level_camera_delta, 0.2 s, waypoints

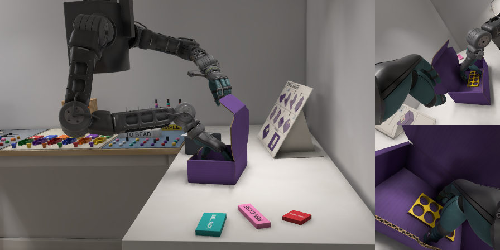R 80 404 1404, -1 100 0, 96 1 -29, 84, tips 15 -3 125, 21 96 126, 4 97 125, -13 97 122. L 117 195 1652, 12 91 -40, -27 42 87, 29, tips 15 -25 125, 21 -69 125, 4 -68 125, -13 -69 121. Base. Camera 422, -1 17 99, 100 5 0

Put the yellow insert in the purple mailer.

R498491499500500500499t500500500i500500500m500500501r500499500 L500500500500500500501t500500500i500500500m499500500r500500500 B500500500
